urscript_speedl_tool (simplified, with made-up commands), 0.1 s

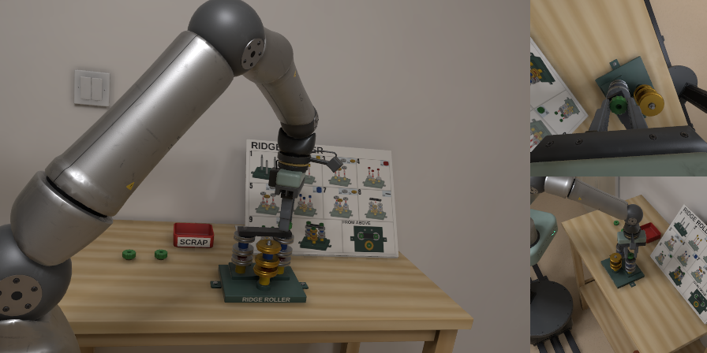R 83 335 928, 0 100 0, -20 0 -98, 29. Base. Camera 1319, 3 25 97, 99 -12 0

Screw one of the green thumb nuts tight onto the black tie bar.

speedl(in_tool([0.000, 0.000, 0.000, -0.01, -0.01, 2.08]), a=5)
rq_move(213)
set_base([0.000, 0.000, 0.00])
